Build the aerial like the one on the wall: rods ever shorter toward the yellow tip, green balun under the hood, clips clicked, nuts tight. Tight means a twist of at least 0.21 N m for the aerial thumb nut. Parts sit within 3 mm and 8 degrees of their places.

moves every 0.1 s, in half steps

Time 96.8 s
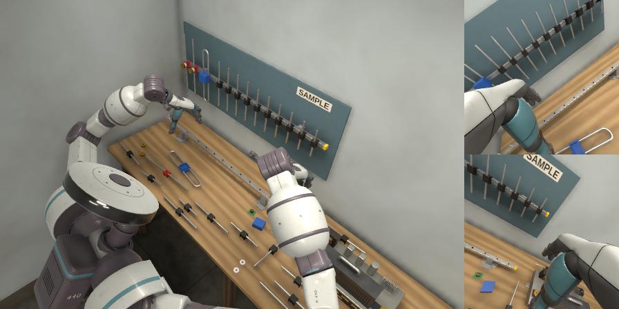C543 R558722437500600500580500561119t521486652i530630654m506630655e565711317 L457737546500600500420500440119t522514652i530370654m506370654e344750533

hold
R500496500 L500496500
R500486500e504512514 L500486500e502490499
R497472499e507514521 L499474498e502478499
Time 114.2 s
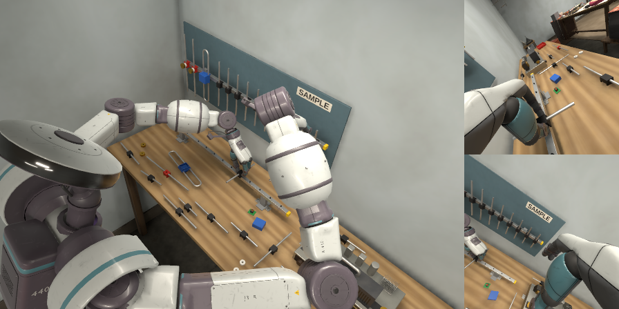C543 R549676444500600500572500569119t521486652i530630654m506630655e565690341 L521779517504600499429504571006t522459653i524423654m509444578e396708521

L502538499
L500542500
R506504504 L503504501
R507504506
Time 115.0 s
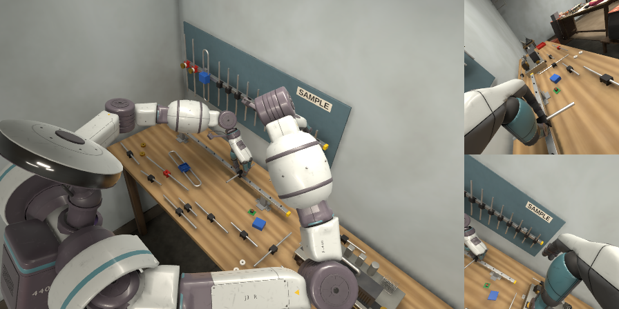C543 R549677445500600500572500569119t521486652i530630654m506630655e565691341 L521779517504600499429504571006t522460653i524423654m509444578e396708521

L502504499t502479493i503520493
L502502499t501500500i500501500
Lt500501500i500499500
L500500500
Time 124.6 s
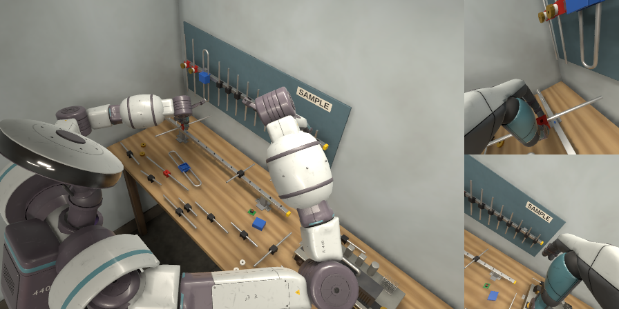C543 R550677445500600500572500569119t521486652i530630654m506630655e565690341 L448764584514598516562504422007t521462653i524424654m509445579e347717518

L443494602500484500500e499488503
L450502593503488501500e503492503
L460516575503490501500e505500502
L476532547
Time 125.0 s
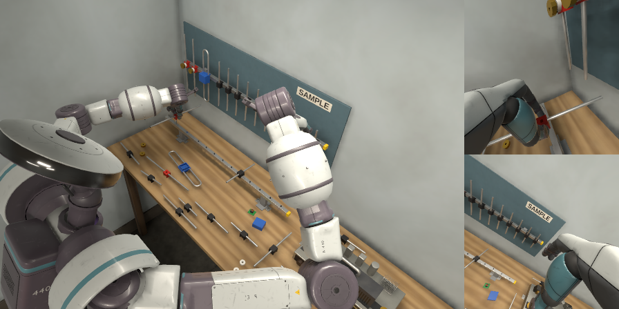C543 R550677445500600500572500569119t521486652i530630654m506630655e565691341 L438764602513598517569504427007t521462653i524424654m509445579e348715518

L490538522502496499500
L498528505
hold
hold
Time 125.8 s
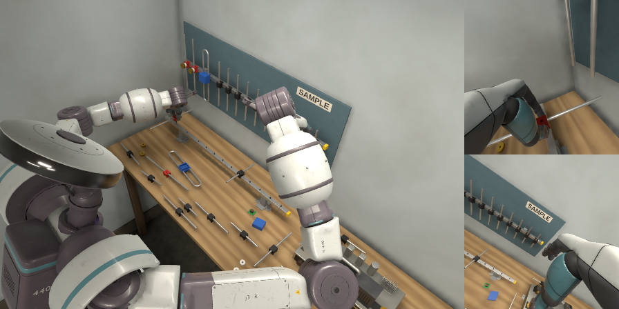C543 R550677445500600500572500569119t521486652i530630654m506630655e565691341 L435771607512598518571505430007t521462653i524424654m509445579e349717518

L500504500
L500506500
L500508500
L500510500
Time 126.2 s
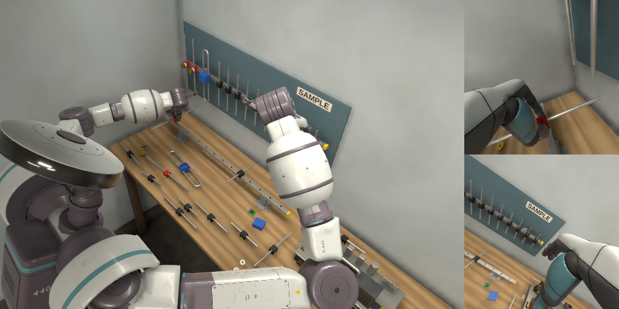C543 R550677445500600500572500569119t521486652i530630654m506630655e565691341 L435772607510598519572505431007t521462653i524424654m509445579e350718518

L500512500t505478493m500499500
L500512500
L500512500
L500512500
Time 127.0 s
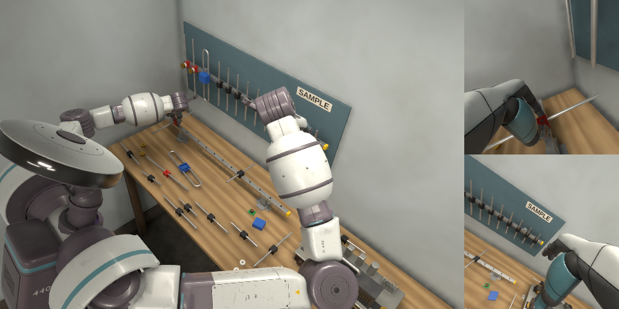C543 R550677445500600500572500569119t521486652i530630654m506630655e565691341 L435777607510598519572505431008t523462653i524424654m509444578e350720518

L502512499
L500512500
L500500500t502479493
hold
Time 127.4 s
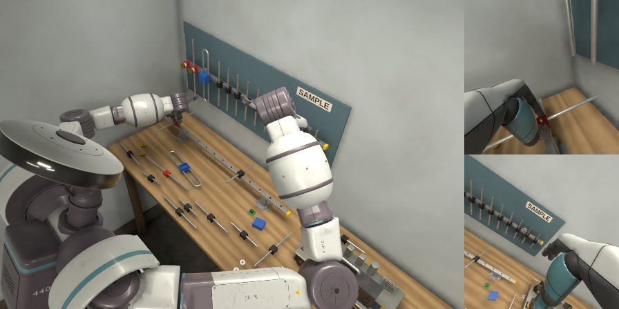C543 R550677445500600500572500569119t521486652i530630654m506630655e565691341 L435778606510598519572505431008t523461653i524423655m509444579e350721518

hold
hold
hold
hold
hold
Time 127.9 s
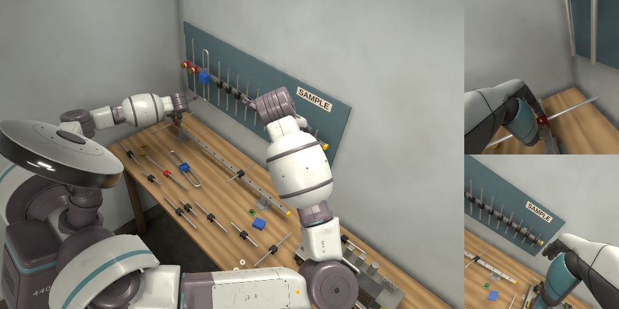C543 R550677445500600500572500569119t521486652i530630654m506630655e565691341 L435778607510598519572505431007t523461653i524423655m509444579e351721518

L500498500
L500496500
L500496500502504499500
L497496499504508498500
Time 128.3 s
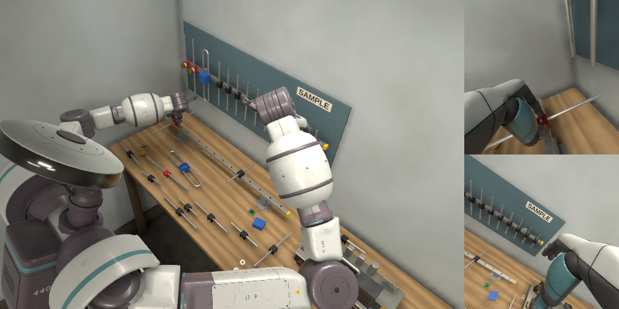C543 R550677445500600500572500569119t521486652i530630654m506630655e565691341 L435777607511598519572506431008t522461653i524423655m509444579e350720518

L497500499504508498500
hold
L500508500
L500512500
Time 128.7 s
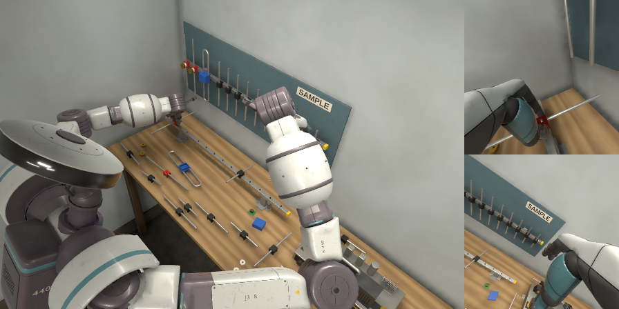C543 R550677445500600500572500569119t521486652i530630654m506630655e565691341 L435777607512597520569506428008t522461653i524423655m509444579e348720517

L500514500
L500512500
L500500500
hold
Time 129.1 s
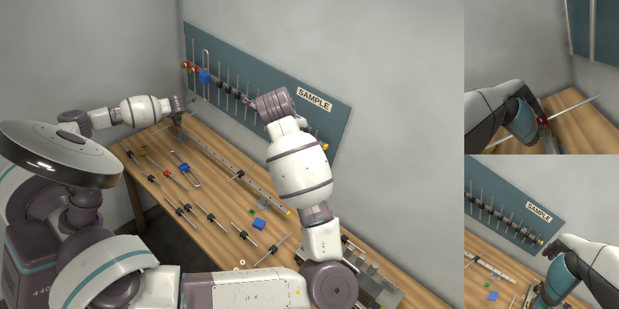C543 R550677445500600500572500569119t521486652i530630654m506630655e565691341 L435779606512597520569506428007t523461653i524423655m509444579e348721517

hold
L500500500
hold
hold
Lt502480494
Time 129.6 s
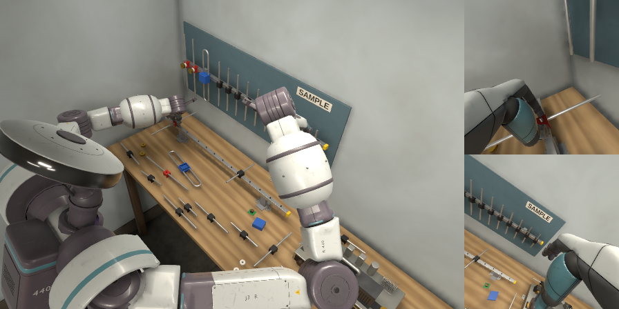C543 R550677445500600500572500569119t521486652i530630654m506630655e565691341 L435779606512597520569506428007t523461653i524423655m509444579e348721517

L500502500t501491498i502510497
L500504500t500500499i500500501
Lt500501500i500499500
L500502500
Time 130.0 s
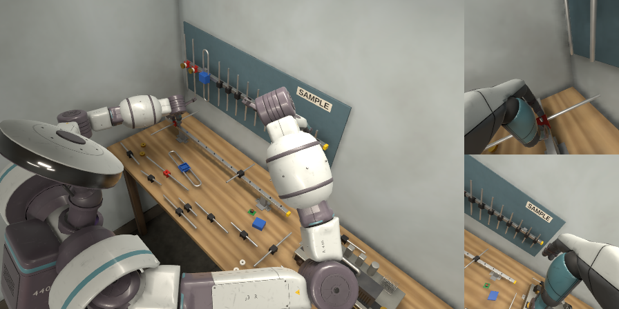C543 R550677445500600500572500569119t521486652i530630654m506630655e565691341 L435779606512597520569506428010t523462652i523421655m509444579e348721517

L500498500t500501500i500500499
L502490499t500502500i500499499
L501466497500504500500t500506500i499495499m500500501
L504444490498508501500t499510501i498490500m500501506
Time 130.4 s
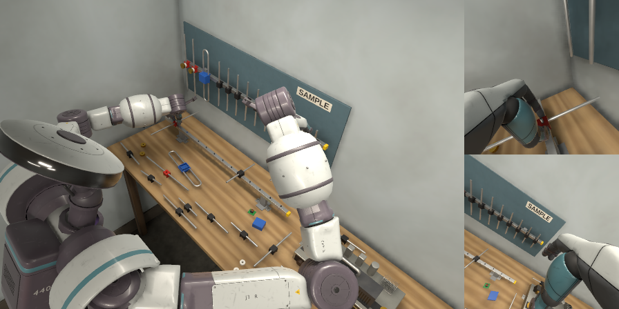C543 R550677445500600500572500569119t521486652i530630654m506630655e565691341 L435776606512597520569506427014t522465653i523419654m509444579e347720517

L511456459496524502500t499511500i498489500m500502509
L518484429495542504500t500511500i499489500m500502509
L522504417496552506500t500511500i499490500m499500507e435476486
L521510422495556504500t500510500i500491500m499500505
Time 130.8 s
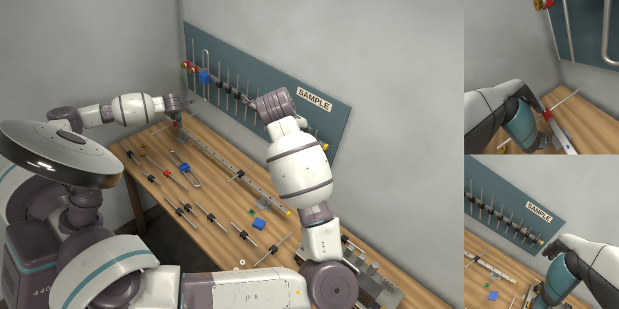C543 R550677445500600500572500569119t521486652i530630654m506630655e565691341 L438771596514598515552506415031t522477653i522406654m509446588e338716516

L521512426493556505500
L520516429494558507500t500503500
L521512431496558506500
L521512431496558506500
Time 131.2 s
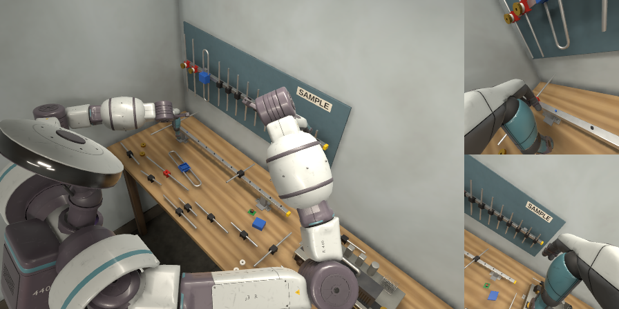C543 R550677445500600500572500569119t521486652i530630654m506630655e565691341 L443773578513599506508505400042t522485653i522399654m508446592e327712513

L521512432499558507500
L520512433499558507500m500500501
L521512431499558507500
L520512429500558506500e475478493
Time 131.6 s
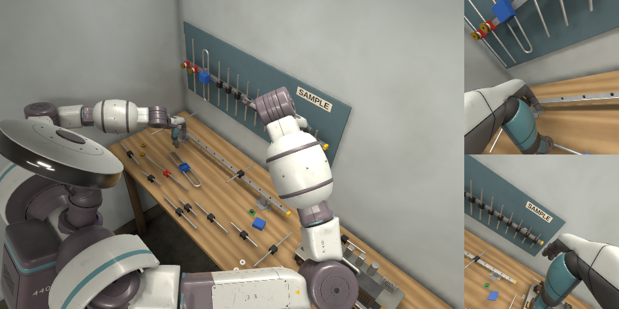C543 R550677445500600500572500569119t521486652i530630654m506630655e565691341 L447776564508600502467504406043t522485653i522399654m508446593e321709510

L521514426502558506500
L522514423502556506500
L524514423502554504500
L521520426502548504500
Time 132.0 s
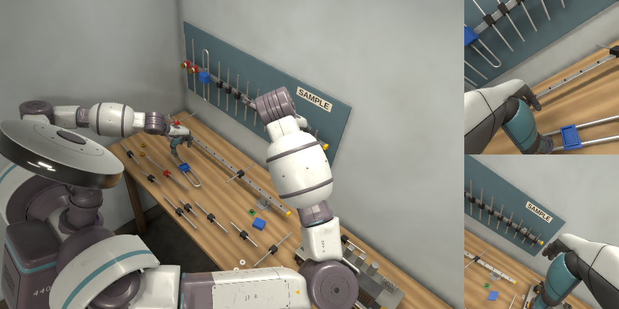C543 R550677445500600500572500569119t521486652i530630654m506630655e565691341 L451778550504600502435504424043t522485653i522399654m508446593e318706509

L517530443502536504500
L512536462501524502500
L506526482498512501500
hold
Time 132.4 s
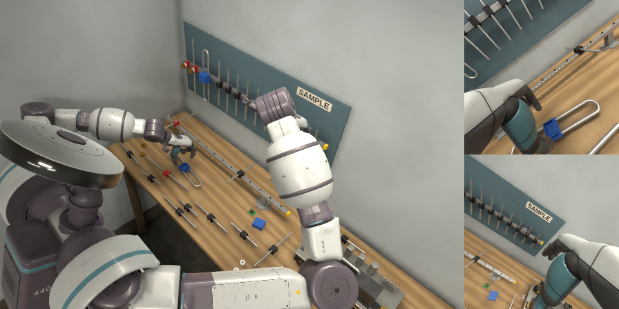C543 R550677445500600500572500569119t521486652i530630654m506630655e565691341 L454784539502600503419503441043t522485653i522399654m508446593e318708509

L500500500
hold
L499504498t500498500i500502500
L499524498t500494500i500505500
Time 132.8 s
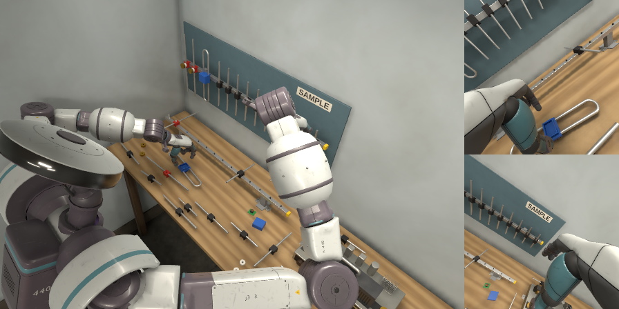C543 R550677445500600500572500569119t521486652i530630654m506630655e565691341 L453785539502600502419503441042t522485653i522400654m508446593e318708509

L499544498499502498500i500505500
L499548498i500505500
L498540501t500496500i500504500
L498522501i500504500
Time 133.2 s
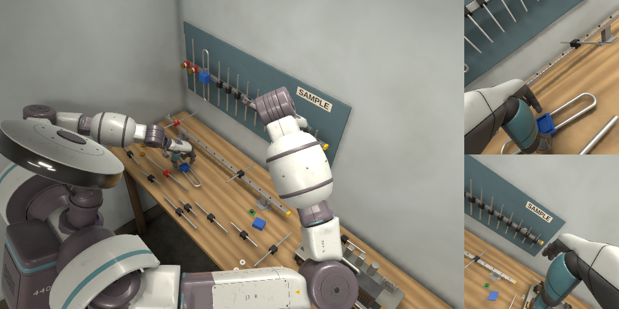C543 R550677445500600500572500569119t521486652i530630654m506630655e565691341 L453793539503600502419504442033t522479653i522406654m508446593e319711509

Lt500497500i500504500
Lt500497500i500504500
Lt500496500i500504500
Li500504500
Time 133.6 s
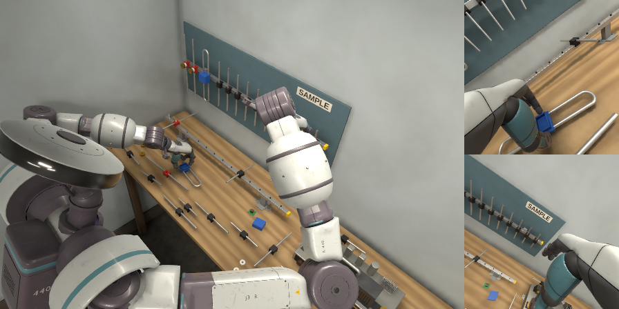C543 R550677445500600500572500569119t521486652i530630654m506630655e565691341 L453794539503600502419504442027t521476653i522410654m508446593e319711509

Lt500496500i500504500
Lt500501500
Lt500495499i500505499m500500499
Lm500500498
L500498500t500494499m500500497
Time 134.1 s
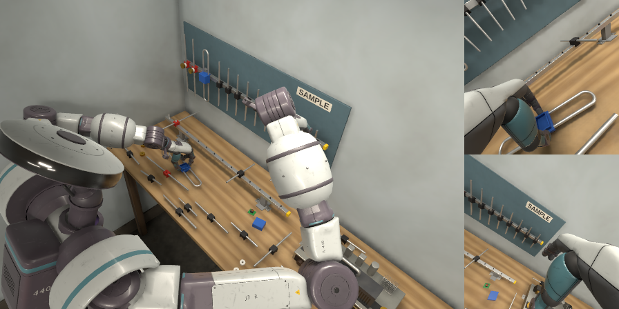C543 R550677445500600500572500569119t521486652i530630654m506630655e565691341 L453794539503600502419504442022t521472653i522414654m508446592e319711509

L500482500500498500500i500504500
L499462503500494500500
L499446518499478498500t501495499i501505499m500500499e502482504
L499444533497460497500t501493500i501507499m500499498
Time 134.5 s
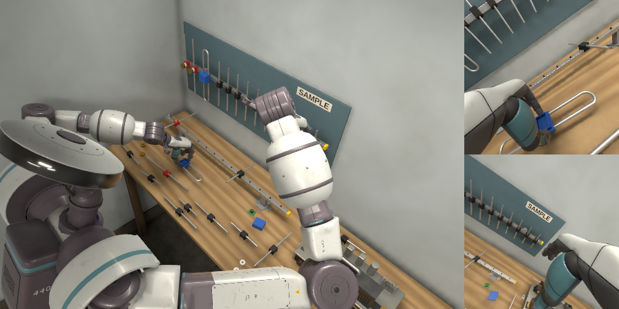C543 R550677445500600500572500569119t521486652i530630654m506630655e565691341 L453786541504600502426504433021t522471652i523415654m508446589e318709509

L498450546497450497500t501492499i501508498
L496464552497444497500t501491499i501509499
L495470556497442497500t500489498i501510498m500500499
L495476556498442494500t501488498i502511498
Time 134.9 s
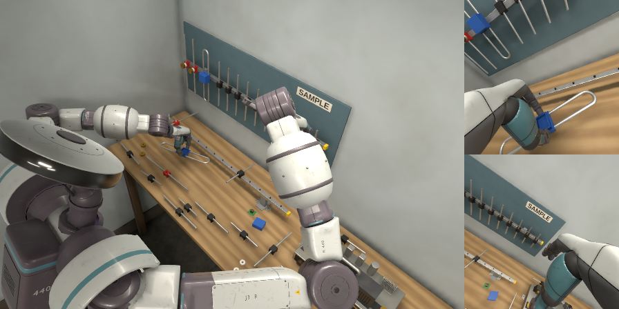C543 R550677445500600500572500569119t521486652i530630654m506630655e565691341 L452778552506600500458503409020t521470653i523415655m508445588e322710511

L497480555498442496500t501487497i502513497
L496482554500442496500e543518514
L496484552500442496500t501485497i501515496m500500499e546516516
L496484552500442496500e552520515
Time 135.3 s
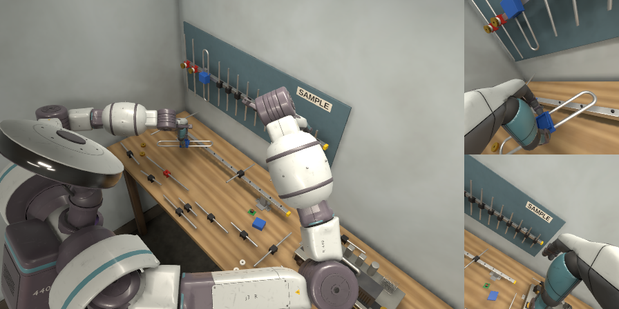C543 R550677445500600500572500569119t521486652i530630654m506630655e565691341 L451774563510599502499502400020t521470653i523415655m508445587e330714513

L496486554501442497500t501484497i502517496m500500499e556524515
L497484555503442497500t502483496m500500499e560522514
L497484555503442497500t502482496i503518496e565522514
L497484555503442497500t502481495i503519495m500500499e566520513
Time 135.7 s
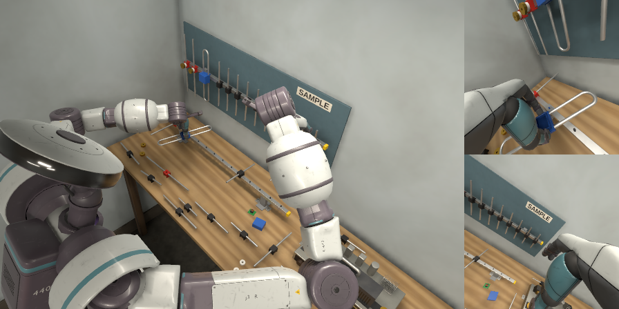C543 R550677445500600500572500569119t521486652i530630654m506630655e565690341 L451771575512599508540502409019t521470653i523416655m508445586e341718516

L497486560503444497500t502480495m500500499e568520513
L498488562503448497500t503479495i503521494e567516511
L497508549504460498500e557516506
L499522533503474501500t503477494i503523493m500500499e540514503
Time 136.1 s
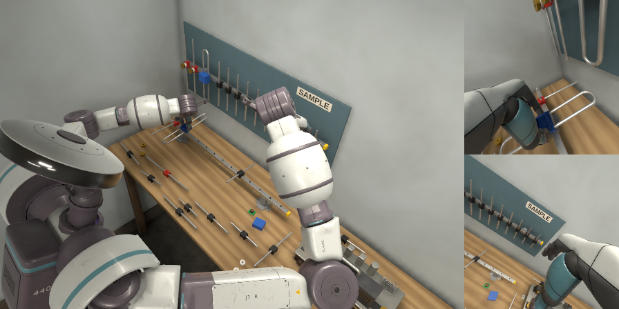C543 R550677445500600500572500569119t521486652i530630654m506630655e565691341 L450770587511599513568502427019t522470653i523416655m508445585e354721518

L499520518503486501500
Lt503475494i504524493m500500499
hold
Lt503473493i504526492m500500499
